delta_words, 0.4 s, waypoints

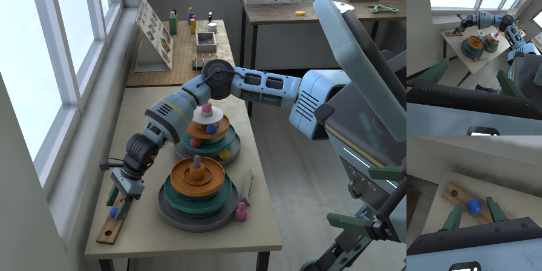R -273 828 783, -45 85 -29, -55 0 84, 56. L 241 438 437, -50 52 69, 72 -20 67, 110. Base. Camera 1649, -1 58 81, 100 1 0

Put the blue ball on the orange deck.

R down 11 tipaway 0 L right 0 B500500500
